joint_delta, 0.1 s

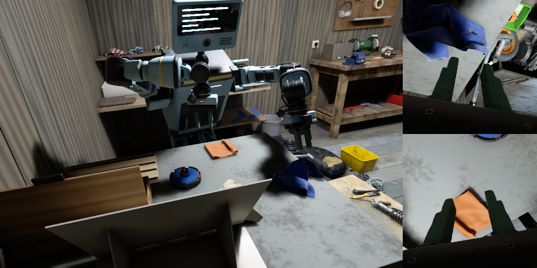R joints 152 36 -108 105 -65 84 100, 478 -157 193, 0 0 -100, -58 -82 -1, 40. L joints 129 22 -97 67 -97 73 -135, 706 145 123, 38 -2 -92, 5 100 0, 31. Torso joints 361. Base. Camera 1285 -496 558, -84 34 -42, 40 91 -7

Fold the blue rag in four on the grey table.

L468500495451488464475500 B500500500
